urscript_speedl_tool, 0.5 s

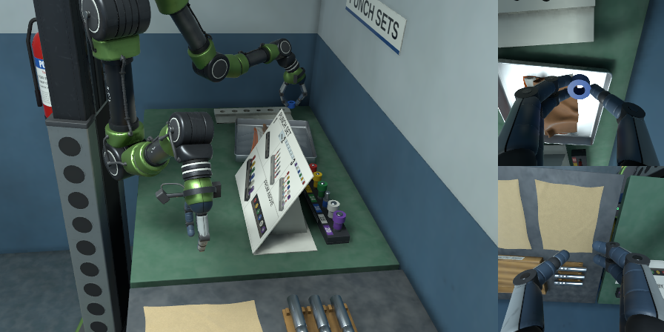R -78 699 842, 0 100 0, -29 0 96, 34, tips 0 -26 146, 12 25 147, -12 25 147. L 216 858 1921, 0 100 1, 100 0 1, 25, tips 0 20 145, 12 -21 146, -12 -21 147. Base. Camera 1798, 2 52 85, 100 -4 0

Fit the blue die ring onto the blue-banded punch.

speedl(in_tool([0.000, -0.001, 0.000, 0.00, 0.00, 0.00]), a=5) # right
rq_move(186) # right
set_thumb([0.000, 0.000, 0.000]) # right
set_index([0.000, 0.000, 0.000]) # right
set_middle([0.000, 0.000, 0.000]) # right
speedl(in_tool([-0.097, 0.019, -0.020, 0.01, 0.00, 0.50]), a=5) # left
rq_move(235) # left
set_thumb([0.000, 0.000, 0.000]) # left
set_index([0.000, 0.000, 0.000]) # left
set_middle([0.000, 0.000, 0.000]) # left
set_base([0.000, 0.000, 0.000])
